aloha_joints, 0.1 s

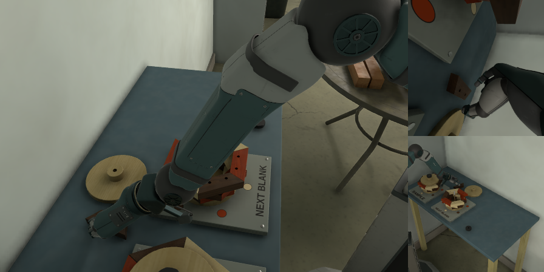R joints 52 62 90 -25 -70, 460 -561 52, -13 -75 -65, 99 -6 -14, 35, tips 15 12 124, 15 82 125, 6 44 74. Torso joints 759. Base. Camera 590 -130 631, -53 -53 -66, -70 72 -1
[0.913, 1.081, 1.568, -0.432, -1.214, 0.37, 0.015, 0.012, 0.124, 0.015, 0.082, 0.125, 0.006, 0.044, 0.074, 0.759, 0.000, 0.000, 0.000]

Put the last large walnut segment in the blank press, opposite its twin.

[0.914, 1.106, 1.546, -0.429, -1.209, 0.35, 0.015, 0.015, 0.124, 0.015, 0.079, 0.125, 0.006, 0.044, 0.074, 0.759, 0.000, 0.000, 0.000]
